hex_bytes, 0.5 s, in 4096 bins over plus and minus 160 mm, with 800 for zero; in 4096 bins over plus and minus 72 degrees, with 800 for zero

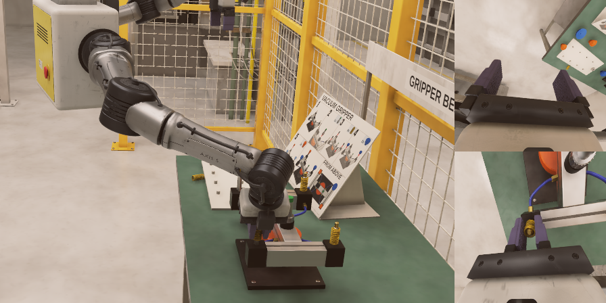R 100 576 1123, -5 90 43, 99 0 12, 18. L -2 311 2216, 0 100 0, 45 0 -89, 94. Camera 740, 2 34 94, 100 -6 0

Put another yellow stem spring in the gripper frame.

7F1800821800800800FFC800800800800800800000
